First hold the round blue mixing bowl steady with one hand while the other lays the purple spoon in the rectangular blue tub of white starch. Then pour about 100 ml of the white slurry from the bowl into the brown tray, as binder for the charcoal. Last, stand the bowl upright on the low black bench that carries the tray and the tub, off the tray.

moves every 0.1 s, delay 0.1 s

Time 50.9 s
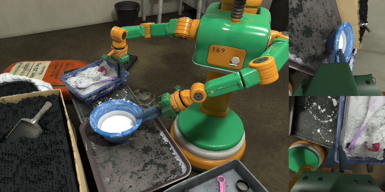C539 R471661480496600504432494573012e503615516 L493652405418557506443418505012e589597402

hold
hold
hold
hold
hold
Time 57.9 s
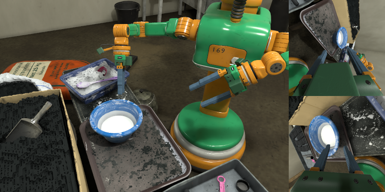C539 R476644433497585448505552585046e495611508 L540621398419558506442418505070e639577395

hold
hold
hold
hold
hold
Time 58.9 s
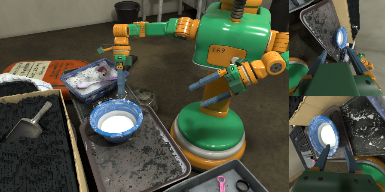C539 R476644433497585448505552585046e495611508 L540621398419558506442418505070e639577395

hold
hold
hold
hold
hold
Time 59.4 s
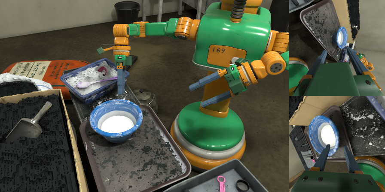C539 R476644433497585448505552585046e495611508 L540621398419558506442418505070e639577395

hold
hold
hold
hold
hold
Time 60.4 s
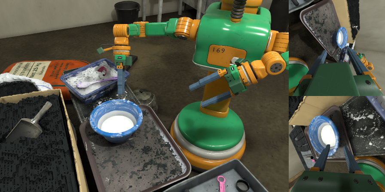C539 R476644433497585448505552585046e495611508 L540621398419558506442418505070e639577395

hold
hold
hold
hold
hold
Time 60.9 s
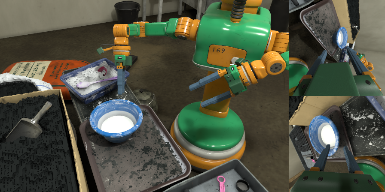C539 R476644433497585448505552585046e495611508 L540621398419558506442418505070e639577395

hold
hold
hold
hold
hold
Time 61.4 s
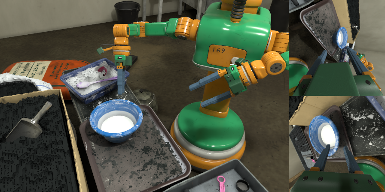C539 R476644433497585448505552585046e495611508 L540621398419558506442418505070e639577395

hold
hold
hold
hold
R499508496
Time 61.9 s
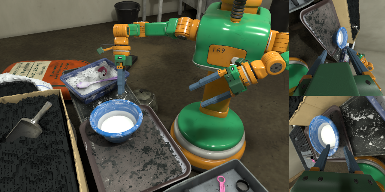C539 R476644433497585448505552585046e495611508 L540621398419558506442418505070e639577395

R498517490500500501500
R497527484
R497532481499500501500
R498529483
R499521488499501501460
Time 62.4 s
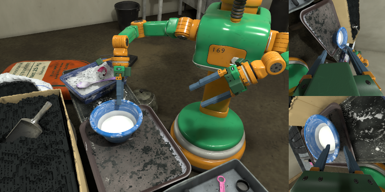C539 R474656425497585447505553585046e492608504 L540621398419558506442418505070e639577395

R500510494499501501460
R500503498499500500460
R501500501500500500500
hold
hold
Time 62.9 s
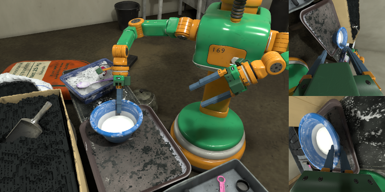C539 R474660423497585447505553585015e491607503 L541621398419558506442418505070e639577395

hold
hold
hold
hold
hold
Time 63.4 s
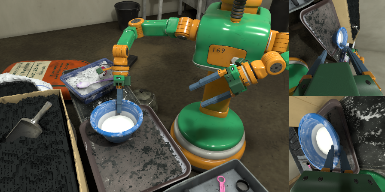C539 R474660423497585447506553585015e491607503 L541621398419558506442418505070e639577395

hold
hold
hold
hold
R501494501
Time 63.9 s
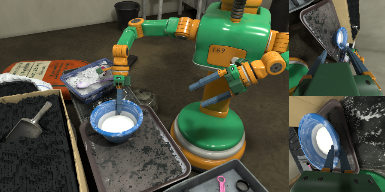C539 R474660423497585447506553585015e491607503 L541621398419558506442418505070e639577395

R500489500499499501500
R497483498498497503500
R494482498498495504500
R492485498499493506500
R490490497499492508500
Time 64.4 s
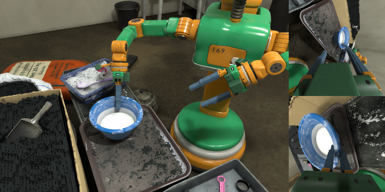C539 R472654423497585447499553585015e491606503 L540621398419558506442418505070e639577395

R489493497498491509500
R489495497498491509500
R490495498499492509500
R491494498499493509500
R494494498498494510500
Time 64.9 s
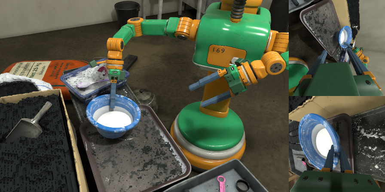C539 R467651421492584446477551583015e490604501 L540621398419558506442418505070e639577395

R496495499497496511500
R499495500496498511500
R501495500496499511500
R502495500497499510500
R502496500497499508500
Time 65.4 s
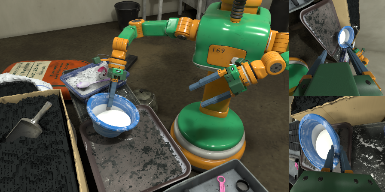C539 R464649421476578443463547580015e492608505 L540621398419558506442418505070e639577395

R501496500497499506500
R501497500498499504500
hold
hold
R501498500498500500500
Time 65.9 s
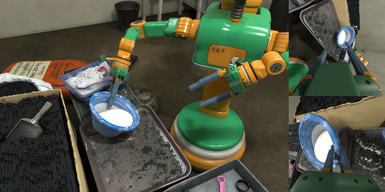C539 R464649421470575441458546579015e493610506 L540621398419558506442418505070e639577395

hold
hold
hold
hold
hold
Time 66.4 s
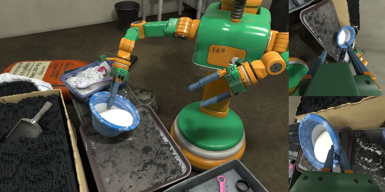C539 R464649421470574440458546578015e494610506 L540621398419558506442418505070e639577395

hold
hold
hold
hold
hold
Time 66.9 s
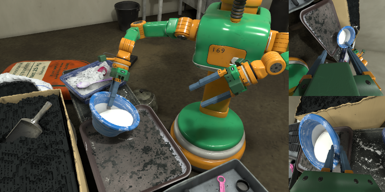C539 R464649421470574440458546578015e494610506 L540621398419558506442418505070e639577395

hold
hold
hold
hold
hold
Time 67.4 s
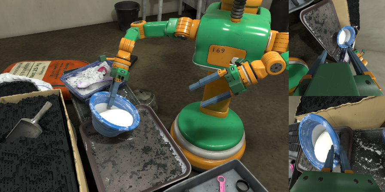C539 R464649421470574440458546578015e494610506 L540621398419558506442418505070e639577395

hold
hold
hold
hold
hold
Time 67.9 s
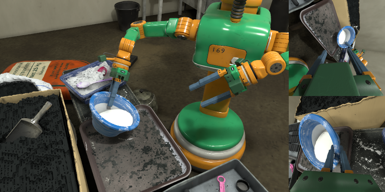C539 R464649421470574440458546578015e494610506 L540621398419558506442418505070e639577395

hold
hold
hold
hold
hold
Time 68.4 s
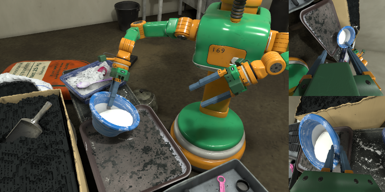C539 R464649421470574440458546578015e494610506 L540621398419558506442418505070e639577395

hold
hold
hold
hold
hold
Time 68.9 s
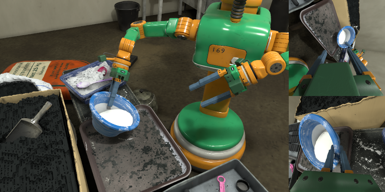C539 R464649421470574440458546578015e494610506 L540621398419558506442418505070e639577395

hold
hold
hold
hold
hold
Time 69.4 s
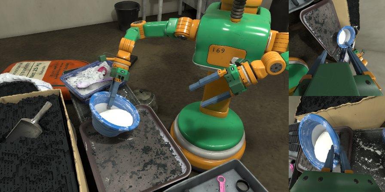C539 R464649421470574440458546578015e494610506 L540621398419558506442418505070e639577395

hold
R501498500499501502500
R501497500499501504500
R501497500498500506500
R502497501497499507500
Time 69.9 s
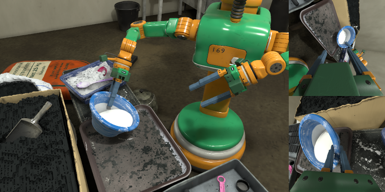C539 R464648421466573441457544579015e494611506 L540621398419558506442418505070e639577395

R502497501497499508500
R502497500498499508500
R503497500498500508500
R503497500498500507500
R503498500498499504500
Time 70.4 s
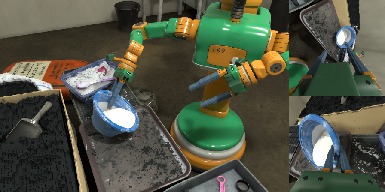C539 R465647421455565439451540578015e496613509 L540621398419558506442418505070e639577395

R503498500498499503500
hold
hold
hold
hold
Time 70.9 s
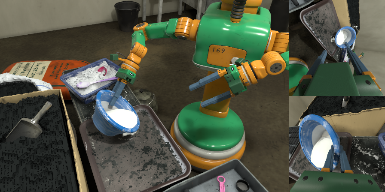C539 R465647421453562438449538577015e497614509 L540621398419558506442418505070e639577395

hold
hold
R501498500
hold
hold
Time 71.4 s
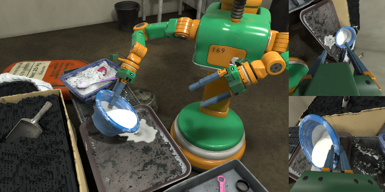C539 R465647421453562438449538577015e497614509 L540621398419558506442418505070e639577395

hold
hold
hold
hold
hold
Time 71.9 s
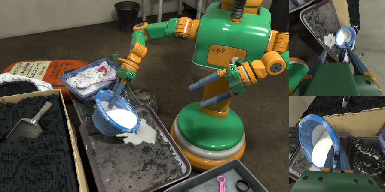C539 R465647421453562438449538577015e497614509 L540621398419558506442418505070e639577395

hold
hold
hold
hold
hold
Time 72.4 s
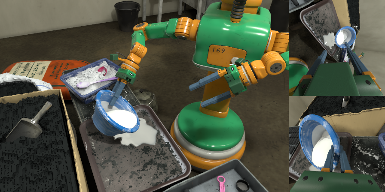C539 R465647421453562438449538577015e497614509 L540621398419558506442418505070e639577395

hold
hold
hold
hold
hold
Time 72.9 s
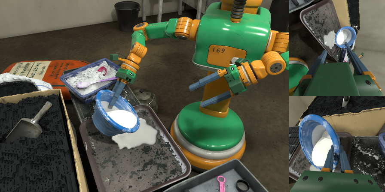C539 R465647421453562438449538577015e497614509 L540621398419558506442418505070e639577395

hold
hold
hold
hold
hold
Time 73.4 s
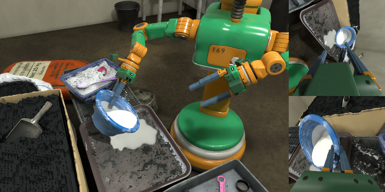C539 R465647421453562438449538577015e497614509 L540621398419558506442418505070e639577395

hold
R501498500499500502500
R501498501499500504500
R502497501498500504500
R503498500498500503500
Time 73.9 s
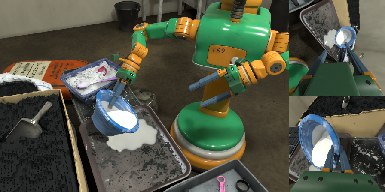C539 R465647421450560437448537577015e498615510 L540621398419558506442418505070e639577395

R502498500498500503500
hold
R501498501499500501500
hold
hold
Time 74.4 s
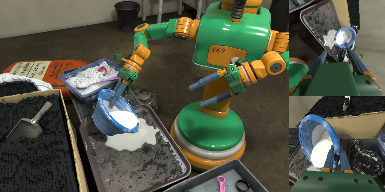C539 R465647421448557437446535577015e498616510 L540621398419558506442418505070e639577395

R501499500
hold
hold
hold
hold
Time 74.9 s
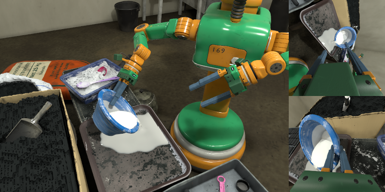C539 R465647421448557437446536577015e498616510 L540621398419558506442418505070e639577395

R499499500500500497500
R498499500501500493500
R497499500501500489500
R496500500501501486500
R496500500502502485500
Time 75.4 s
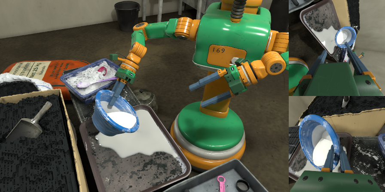C539 R464647421457566438451540577015e496612508 L540621398419558506442418505070e639577395

R497500500502502485500
R499501500502501485500
R501501501502501484500
R502500501502502484500
R502500502502502484500
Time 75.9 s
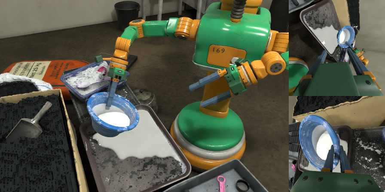C539 R464649421479579443465548580015e491606503 L540621398419558506442418505070e639577395

R504500508502503485500
R507500515501506485500
R512501527500509489500
R515501538500512493500
R517501544500514495500e527525528
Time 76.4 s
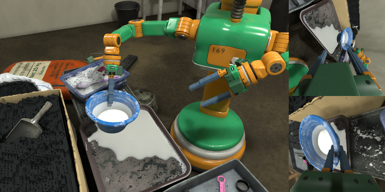C539 R467649429494584446485553584015e495612507 L540621398419558506442418505070e639577395

R518502546500514495500e532521528
R517503545500514496500e534520523
R516502545500514497500e537524517
R516502545500514497500e539521514
R516502543499513497500e539513512
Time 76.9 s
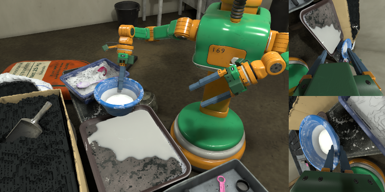C539 R475650454486584448511553584015e515624520 L540621398419558507442418505070e639577395

R514502540500512497500e535508510
R512502535500511498500
R509502525500508498500
R507501517500505499500
R503500510501503500500
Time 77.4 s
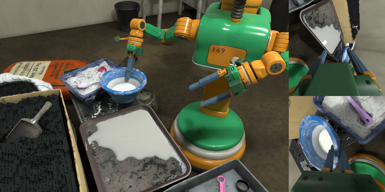C539 R481652471481585451529553580015e530627524 L541621398419558506442418505070e639577395

hold
hold
R501499500499500500500
hold
hold
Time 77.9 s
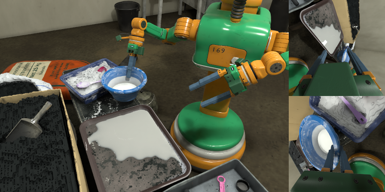C539 R482652472480586452530552580015e530627524 L540621398419558506442418505070e639577395

hold
hold
hold
hold
hold
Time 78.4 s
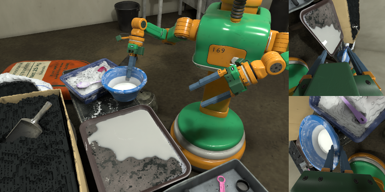C539 R482652472480586452530552580015e530627524 L540621398419558506442418505070e639577395

hold
hold
hold
hold
hold
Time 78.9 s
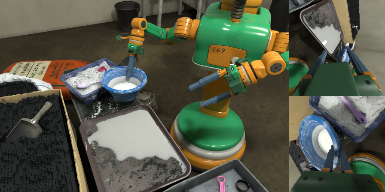C539 R482652472480586452530552580015e530627524 L540621398419558506442418505070e639577395

hold
hold
hold
hold
hold
